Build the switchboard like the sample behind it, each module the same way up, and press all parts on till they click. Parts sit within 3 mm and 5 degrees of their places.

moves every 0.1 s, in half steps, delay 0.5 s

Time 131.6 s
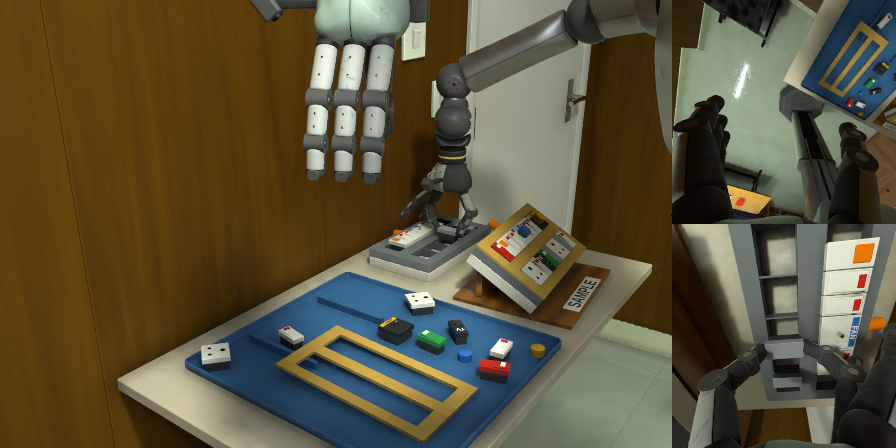C521 R560636593500600500422500563039t500472645i523603628m500528646r477584643e619525573 L506537396500600499528501596126t500576645i523426647m500426647r477426647e542455329

Rr500504497
R503506500
Rt500515496i500500499m500478494r500502499
R503504500t500505499m500492499r500501499
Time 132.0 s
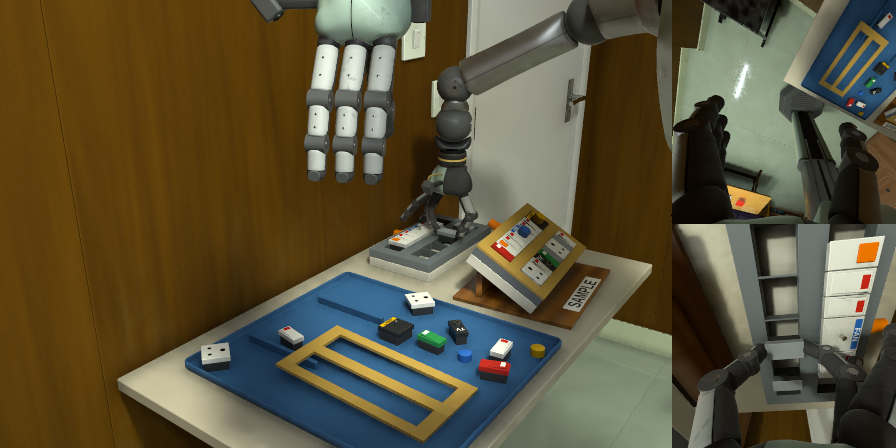C521 R559638593499600501423499563038t500472645i523603628m500528646r477585642e619526573 L506537395500600500528500596126t500576645i523426647m500426647r477426647e542455330

R503500500t500499500i500501499m500500501r500501500
R503498500m500500499r500498501
Rt500499500i500503497m500500499r500499501
R501498499t500499500m500500499
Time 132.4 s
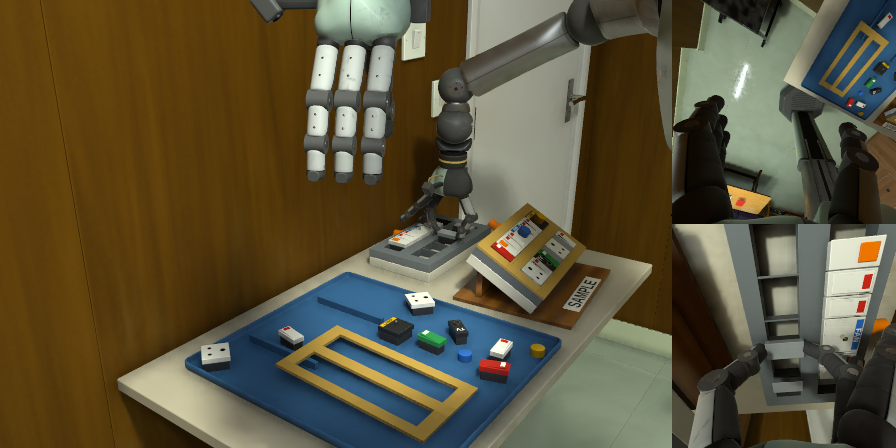C521 R559638593499600501423498563039t500472645i523604628m500528646r477586642e619526573 L506537395500600499528500596126t500576645i523426647m500426647r477426647e542455330

R503494497t500496500m500502500
R501486499t500496500i500502498m500503500r500501500
R501480499r500502499
R500478497i500502498m500501500r500507495
